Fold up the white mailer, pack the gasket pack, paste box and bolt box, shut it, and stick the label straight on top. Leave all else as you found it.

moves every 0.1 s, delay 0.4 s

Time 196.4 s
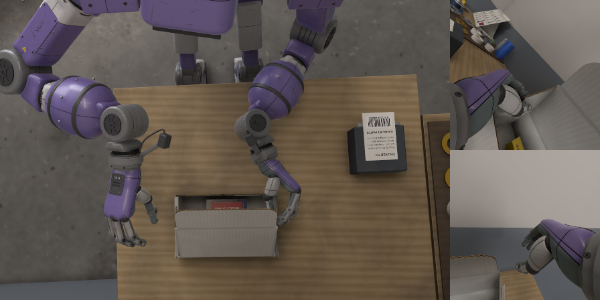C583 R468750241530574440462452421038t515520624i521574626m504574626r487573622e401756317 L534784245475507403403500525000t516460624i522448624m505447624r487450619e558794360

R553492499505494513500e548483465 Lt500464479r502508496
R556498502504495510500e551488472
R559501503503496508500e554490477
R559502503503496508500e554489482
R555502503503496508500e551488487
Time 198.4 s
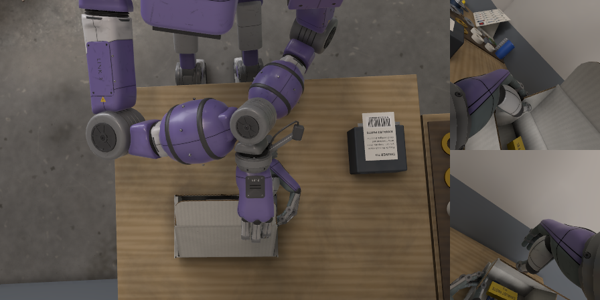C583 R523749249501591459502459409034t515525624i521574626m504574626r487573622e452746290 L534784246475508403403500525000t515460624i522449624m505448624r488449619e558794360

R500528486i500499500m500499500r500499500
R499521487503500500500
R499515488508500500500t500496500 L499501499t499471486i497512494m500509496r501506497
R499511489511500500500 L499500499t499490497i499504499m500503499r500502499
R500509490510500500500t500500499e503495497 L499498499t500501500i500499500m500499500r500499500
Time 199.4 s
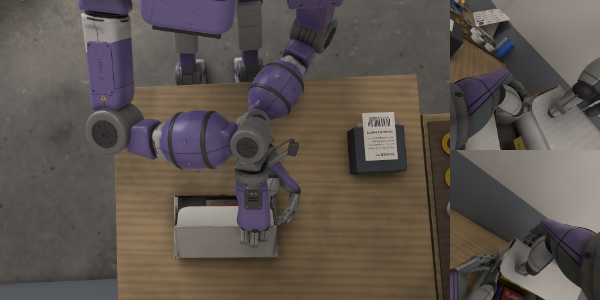C583 R523768243501595469502469405041t515516624i521573626m504573626r487572622e450751292 L534784245475509404403500525001t516462624i523447625m506446625r488448620e558794360

R499503499499500501500 L506500540t499504501i498494501m499495501r500493501e514499535
R499508506493501501500t500507499r500498499 L523497535t499507501i498492501m499492501r499491501e526495533
R499514513486501500500r500498499 L539494522500501500500t500509500i498490500m499490500r499489501e537490525
R499518515482500500500 L545492511501504498500t500510500i499489500m499489500r500489501e548485518
R499519515481500500500t500507499i500496499m500497499r500499500 L541491506503509497500e555478512
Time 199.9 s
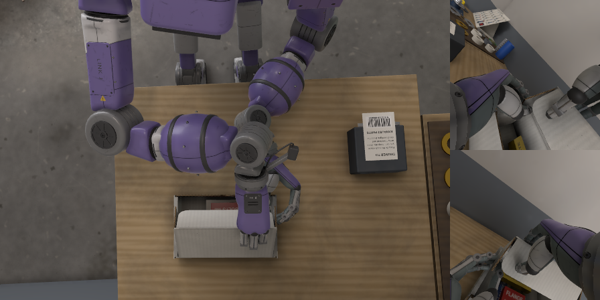C583 R523769243501595470502470405038t515518624i521571625m504572625r487570622e449751292 L534783252474509404403500526017t516469624i523438625m505438625r488439620e561794368

R499519513482500500500 L529492501505513496500m500497500r500497500e555474505
R499520512482500500500 L519492498507515495500e553470498
R499520510482500500500m500497500r500498499 L513493496507515495500e549466494
R499520509484500499500i500496500 L512492495507516495500
R499514506496500500500 L512493496507516495500
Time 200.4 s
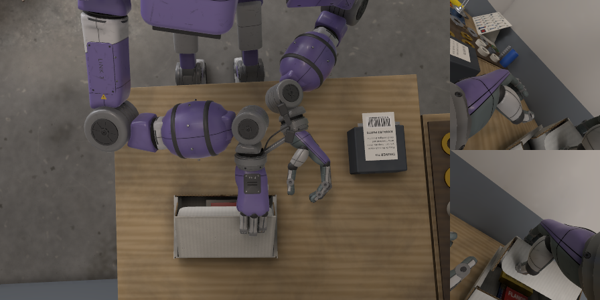C583 R523775249501584445502445416037t515519624i521571625m504571625r487570622e446759297 L552779261466513407406501534039t515480625i521426625m504426625r488426622e586785377

R499506503509500500500r500499500 L512493496507516495500
R499501502516501500500m500498499 L512492495508517495500
R500501502518501500500t500505499 L512493495508517495500
R499501502518500501500t499503500i499497500m500499500e502495496 L512493495507516495500
R498501502518500501500t500502500i499498499 L511494495507515495500
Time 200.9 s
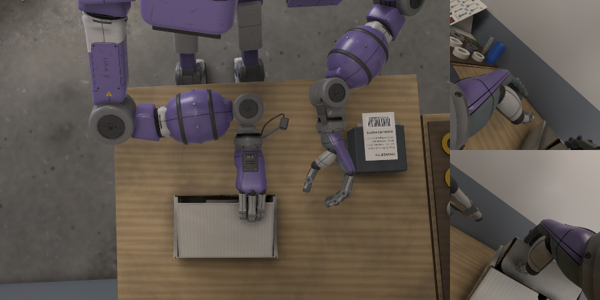C583 R523782253502572430502430428036t515520624i521571625m504571625r487570621e445764300 L558776260443528422420503560040t515480625i521425625m504426625r487425621e610764373

R497503502517500500500t500501500 L507495497504509497500
R496505504517500500500 L503498499502504499500
R495510506517500500500i501502500m500500499r500503500
R494513506516500500500
R496514504511500500500e497501501 L500500500
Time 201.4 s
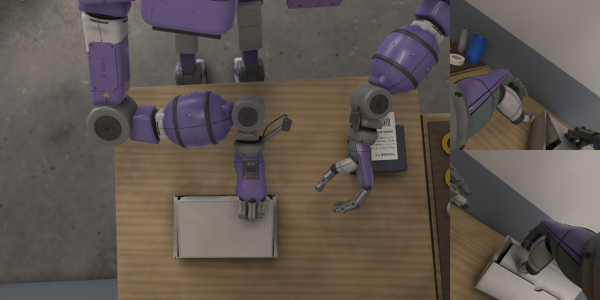C583 R522783255501590456502456410035t515521624i521571625m504572626r487569622e446762299 L564773258427542445440500580040t515480625i521425625m504426625r487425621e622740367

R498511502i500501500
R500510502m499497500
R499507502t500497500i500503500m499500500r500504500
R496491499501496501500
R491476494502492502500m500501500
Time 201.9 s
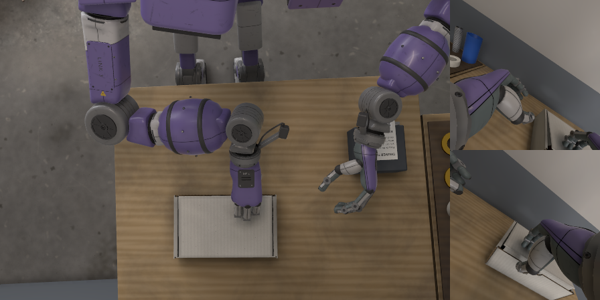C583 R520789258501598480502479402037t515521624i521572625m504574625r487572622e445763300 L564773259427542447441500581040t515480625i521425625m504426625r487425621e623739366

R485477489503487502500m500502500
R481489487504484503500
R480496487505482503500
R479497486505481503500e467483499
R479497486505482503500
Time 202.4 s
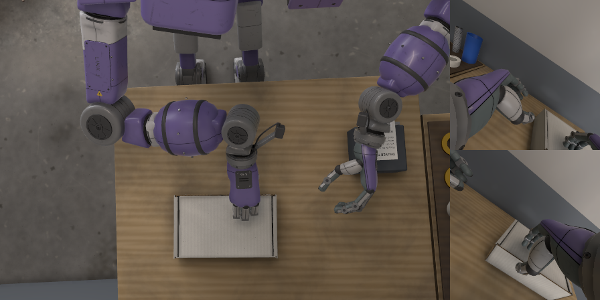C583 R517785257500598481510481402041t515518624i521575625m503574625r487576622e440760298 L564773259427542447441500581040t515480625i521425625m504426625r487425621e623739367

R479497486505482503500
R480497487505482503500
R480497487505482503500
R480497486505482503500
R479497486505482503500
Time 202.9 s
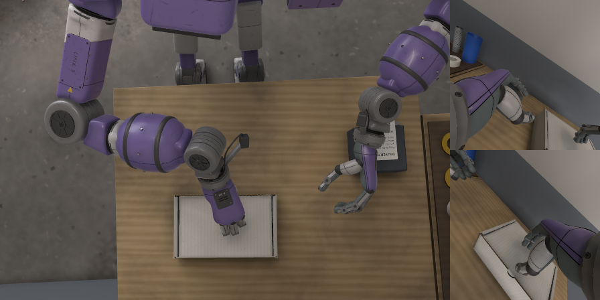C583 R507782250499600490542492410042t515518624i521575625m503576625r487576622e424752298 L564773259427542447441500581040t515480625i521425625m504426625r487425621e623739366

R479498486505482503500
R480498487505482503500
R480498487505482503500
R480497487504482503500
R481498488504482504500
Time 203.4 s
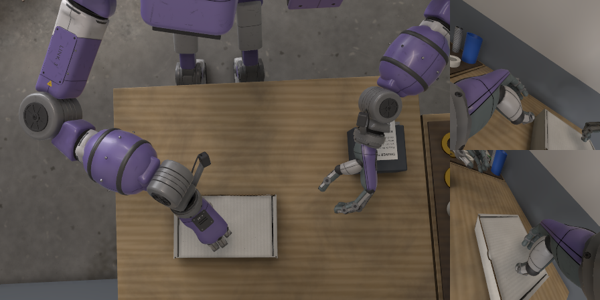C583 R496781244495600498570502428042t515518624i521575625m503576625r487576622e417745298 L564773259427542447441500581040t515480625i521425625m504426625r487425621e623739366

R483498489504484504500
R489499493503489502500
R495499496
hold
R499500500500500501500
